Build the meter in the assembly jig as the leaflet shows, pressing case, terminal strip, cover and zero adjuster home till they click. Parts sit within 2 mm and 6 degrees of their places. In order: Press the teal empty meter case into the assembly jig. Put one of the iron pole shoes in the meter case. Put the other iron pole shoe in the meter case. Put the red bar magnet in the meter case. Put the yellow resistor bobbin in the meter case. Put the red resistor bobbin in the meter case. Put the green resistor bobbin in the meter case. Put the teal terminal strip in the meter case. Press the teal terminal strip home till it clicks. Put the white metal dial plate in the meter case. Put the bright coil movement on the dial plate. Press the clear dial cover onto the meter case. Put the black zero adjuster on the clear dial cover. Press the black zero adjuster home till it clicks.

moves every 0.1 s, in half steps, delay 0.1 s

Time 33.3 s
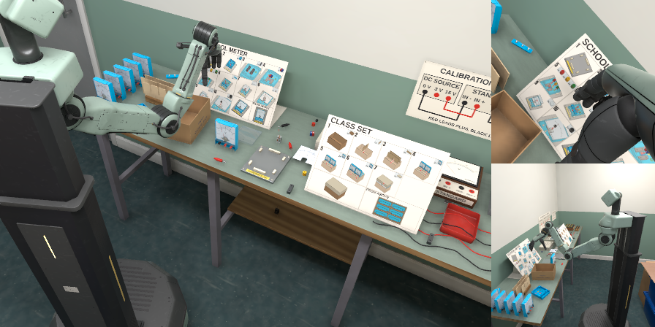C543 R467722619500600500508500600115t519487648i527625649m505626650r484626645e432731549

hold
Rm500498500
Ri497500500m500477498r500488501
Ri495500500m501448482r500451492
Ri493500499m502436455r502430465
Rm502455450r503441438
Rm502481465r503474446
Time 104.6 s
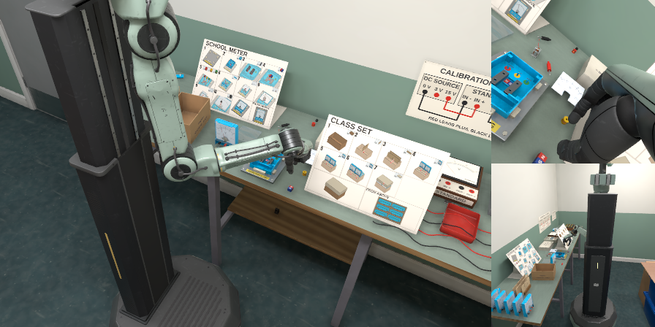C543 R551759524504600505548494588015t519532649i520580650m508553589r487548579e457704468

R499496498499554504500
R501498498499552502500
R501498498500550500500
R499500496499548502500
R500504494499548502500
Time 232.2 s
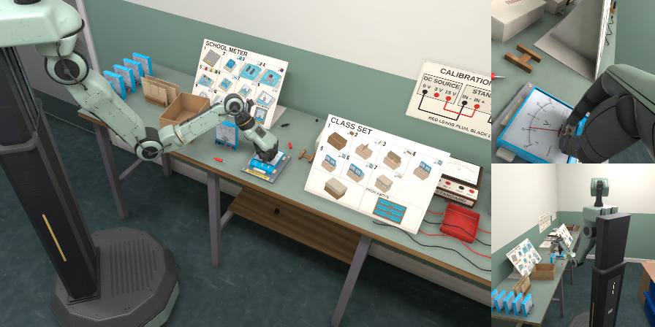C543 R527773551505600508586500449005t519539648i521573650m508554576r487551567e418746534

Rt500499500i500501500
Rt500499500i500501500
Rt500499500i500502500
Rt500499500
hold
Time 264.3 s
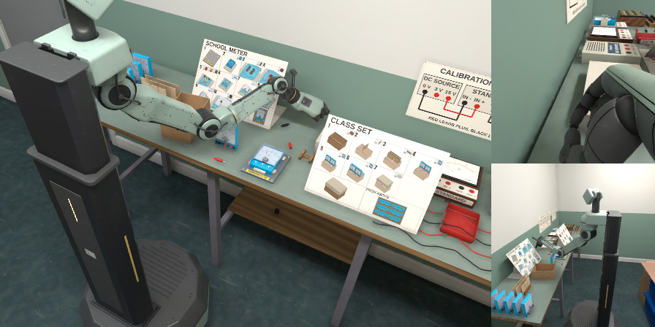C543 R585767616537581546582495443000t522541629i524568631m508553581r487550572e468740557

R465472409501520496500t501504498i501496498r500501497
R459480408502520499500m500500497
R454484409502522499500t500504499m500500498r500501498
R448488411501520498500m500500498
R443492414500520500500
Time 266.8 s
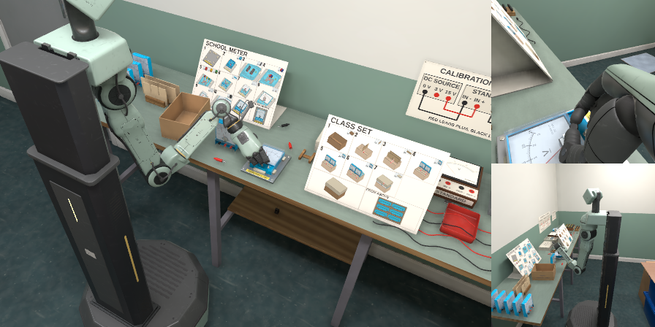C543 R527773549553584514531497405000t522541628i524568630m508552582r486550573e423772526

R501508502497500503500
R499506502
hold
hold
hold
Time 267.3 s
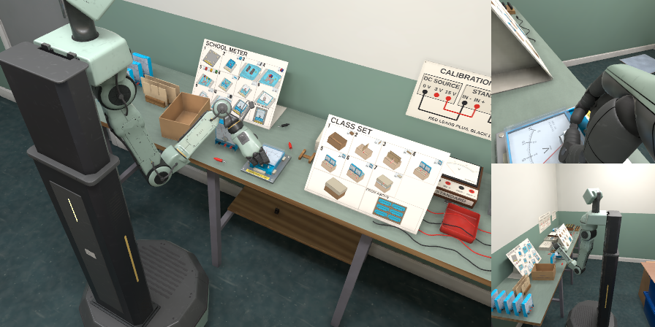C543 R527775549551585513531496405000t523542628i524568630m508552582r486550573e423772527

hold
hold
Rt500501500i500499500
Rt500499500i500501500
hold
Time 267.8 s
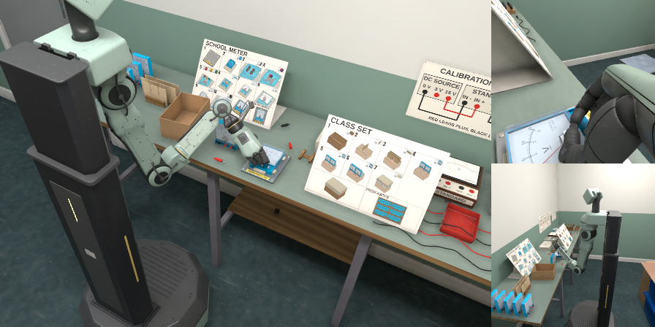C543 R527775549551585513531496405000t523542628i524569631m508552582r486550573e423772527

hold
Rt500498500i500501500
Rt500497500i500503499
Rt499494501i499505500
Rt499494501i499503500
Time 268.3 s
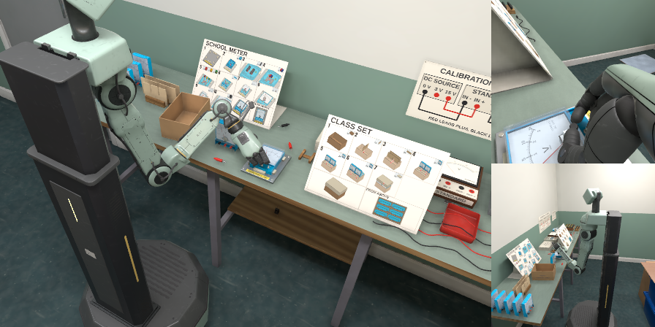C543 R527775549551585513531496405003t523540627i524572630m508552582r486550573e423772527

Rt500494501
R500500500t500496501
R499490502
R499478502
R500480500t499502500i500502500m500500503r500499502
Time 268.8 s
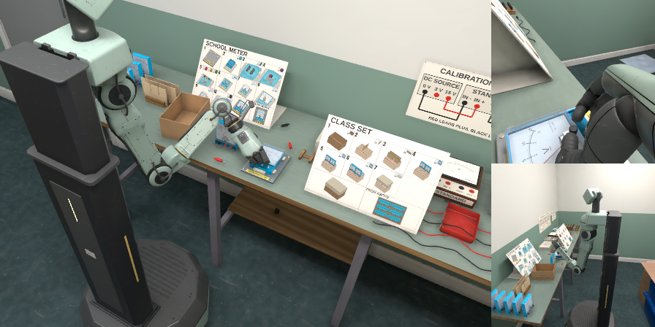C543 R527773549551585513531496405010t523533628i524574630m508552582r486550573e423772527

Rt499504500m500500505r500499505
R502498501m500500506r500499505
Rr500500504
Rm500500503
Rr500500502
Rt500501500i500497500
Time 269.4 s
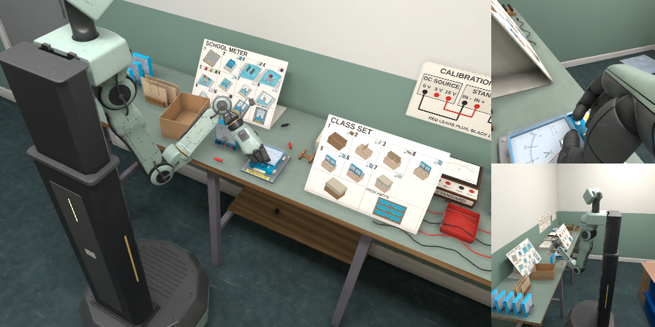C543 R527771549551585513531496405007t522537629i524576631m508552589r486549579e425771528

R501502498t500504500i500495500
R501504498
Ri501495500
Rt500502500i501495500
Rt500502500i501495500
Rt500503500i500495500
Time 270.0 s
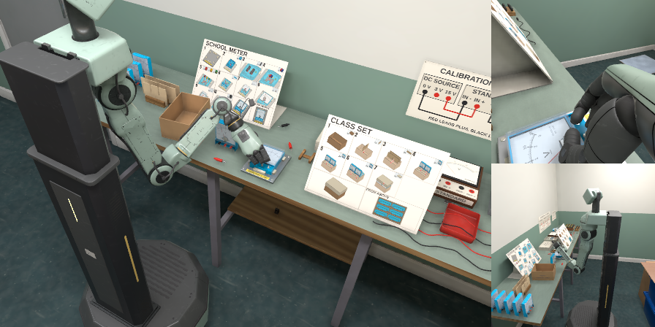C543 R527772549551585513531496405000t522541629i525569631m508552589r486548580e424771528

Rt500504500i500495500
Rt500504500
Rt500504500
Rt500504500
R500502500t500501500
R500506500t500502498i500497498m500500499r500500499
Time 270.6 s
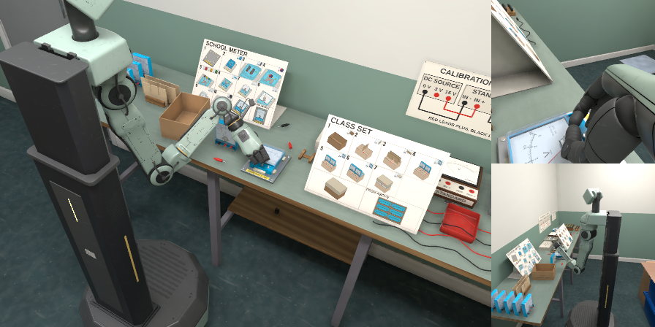C543 R527772549551585513531496405000t522547629i525563631m508552589r486548580e424771528

R500508500m500500497r500500497
R498510499t500502499m500500496r500500496
R498512499m500500496r500500496
R500516500i500497499m500500497r500501497
R500520500t500504499i501496498m500500496r500501497
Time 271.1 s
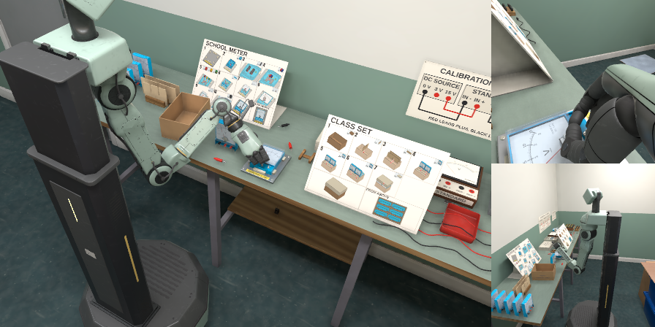C543 R527773549552585513531496405000t523548627i525562630m508552585r486548576e424772527

R501522498m500500496r500500497
Rm500500496r500501497
R502500501499500502500m500500496r500501497
Rr500501497
Rm500501497r500501497
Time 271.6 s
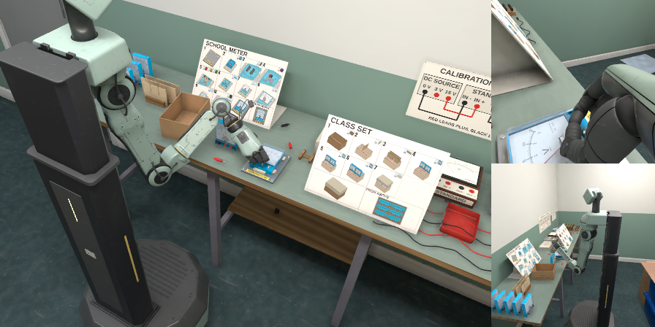C543 R527773549552585513531496405000t524548627i526562630m508552579r486550571e424772527

hold
Rm500501498r500501498
Rm500501499
R498494499t499501500i500498499m500501500r500501500
R498474499t497489506i498511505m500499505r500498505
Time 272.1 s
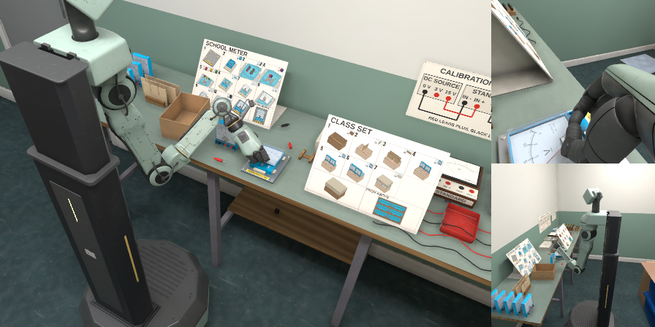C543 R527773549552585513531496405000t523548627i526562630m508554576r486551567e424772527

R491454504503498490500t495477510i495526509m500499507r500499508
R474444512511496476500t497472509i495532508m500498510r500497510
R460444518515494469500t498480505m500499509r500498508
R454444525515494467500t499489502i499509501
R460452526514494471500
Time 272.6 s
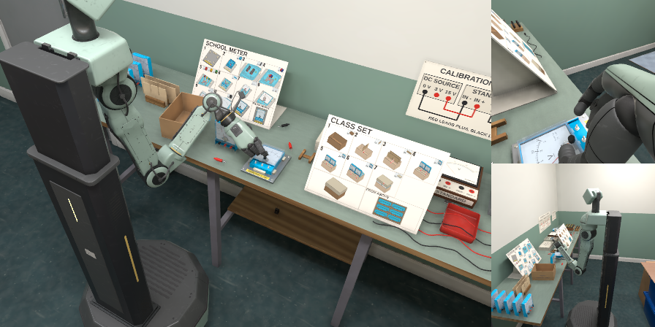C543 R522761552563575520533497406033t519521638i520594640m508552587r486548578e419773525

R473466522513496477500
R485480517508498486500t501500500
R494490509504498493500
Rt501500500
hold
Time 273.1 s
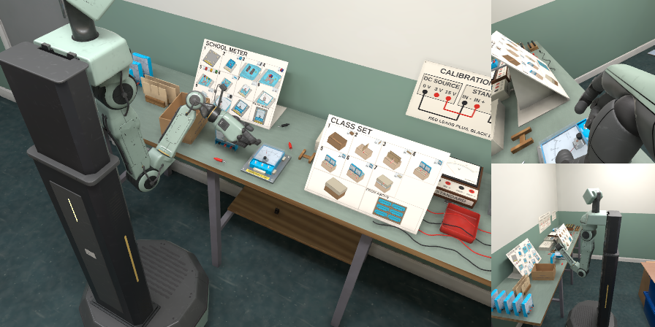C543 R516751557575560528536500407037t519517639i520596640m508552589r486548580e412774521

hold
hold
hold
R501502498
hold
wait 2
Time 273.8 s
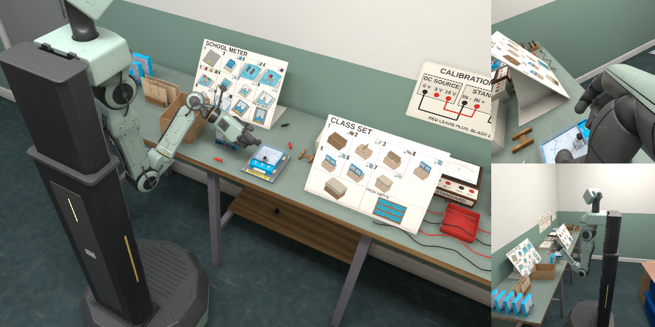C543 R516752557575560529536500407038t519517639i520596640m508552589r486548580e412774521

hold
hold
hold
hold
hold
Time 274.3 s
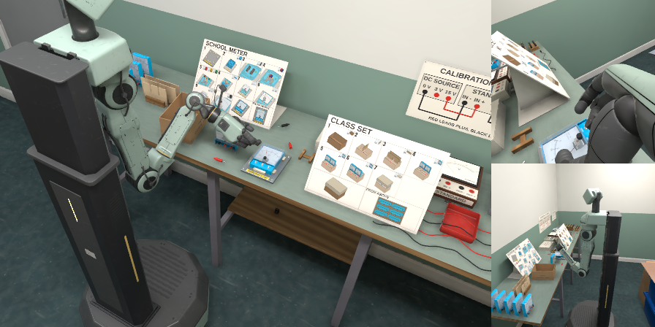C543 R516752557575560529536500407038t519517639i520596640m508552589r486548580e412774521

hold
hold
hold
hold
hold
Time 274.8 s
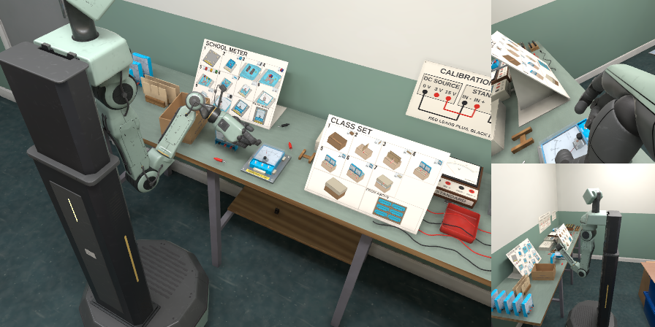C543 R516752557575560529536500407038t519517639i520596640m508552589r486548580e412774521

done
